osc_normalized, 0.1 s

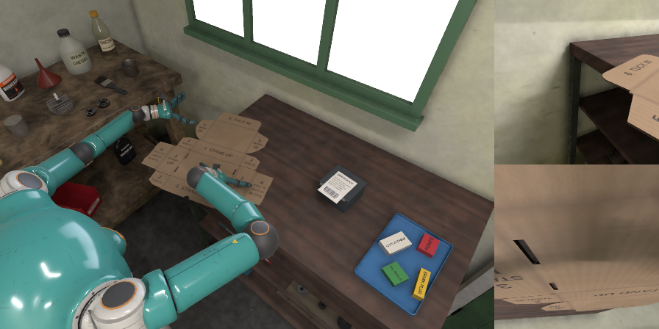R 603 14 824, 65 21 -73, -27 96 4, 126, tips 0 -102 125, 12 102 129, -12 102 129. L 776 379 858, 85 -50 -16, -51 -86 -1, 126, tips 0 102 126, 12 -102 129, -12 -102 129. Base. Camera 111 -556 1735, 48 45 -75, 64 -76 -4

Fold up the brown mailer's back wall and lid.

[0.000, 0.000, 0.000, 0.000, 0.000, 0.000, -1.00, 0.000, 0.000, 0.000, 0.000, 0.006, -0.009, 0.000, 0.000, 0.000, -0.033, 0.000, -0.137, 0.000, 0.000, 0.014, -1.00, 0.000, 0.000, 0.000, 0.000, 0.000, 0.000, 0.000, 0.000, 0.000, 0.000, 0.000, 0.000]
